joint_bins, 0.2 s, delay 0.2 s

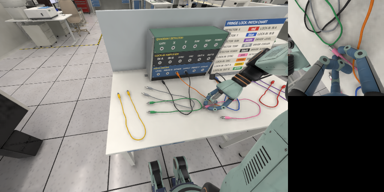R joints 44 7 100 27 90 27, 331 -166 876, -9 51 -86, 17 -84 -51, 23, tips 0 29 108, 14 6 145, -14 6 145. Torso joints 36. Base. Head -9 49. Camera 96 198 1276, 65 -10 -75, -15 -99 0

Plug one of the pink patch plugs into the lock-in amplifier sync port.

128 128 128 128 128 128 27 128 128 128 115 120 123 141 120 123 128 128 128 128 128 128
